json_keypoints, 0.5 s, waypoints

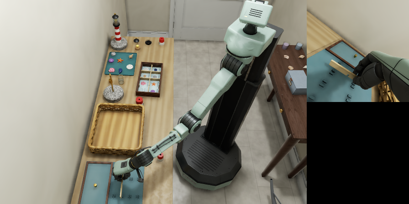R 829 -178 80, 4 -4 -100, 61 -79 5, 0, tips 20 46 149, 31 65 150, 9 65 150, -13 50 68. Base. Camera 1151 342 1522, -47 -41 -79, -65 76 0
{"arm": {"points": [824.1, -173.7, 200.1, 822.5, -170.4, 79.7, 834.9, -186.3, 80.8], "thumb": [19.6, 45.8, 148.7], "index": [31.3, 64.7, 150.3], "middle": [8.9, 65.4, 149.9], "ring": [-13.3, 50.3, 68.5]}, "base": [0.0, 0.0, 0.000]}

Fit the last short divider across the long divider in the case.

{"arm": {"points": [813.3, -166.0, 227.6, 815.5, -163.6, 107.2, 828.4, -179.0, 108.8], "thumb": [20.7, 58.7, 144.6], "index": [29.8, 58.4, 148.0], "middle": [8.1, 58.6, 146.9], "ring": [-13.3, 52.1, 66.9]}}
